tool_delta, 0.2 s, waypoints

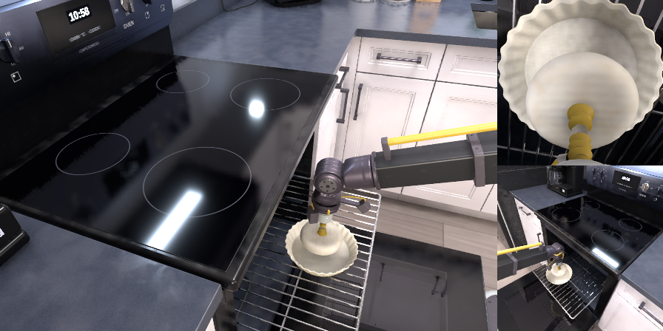R 162 715 614, 0 100 1, 11 1 -99, 0. Camera 1360, -3 62 79, 100 4 0

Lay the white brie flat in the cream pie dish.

R500500506
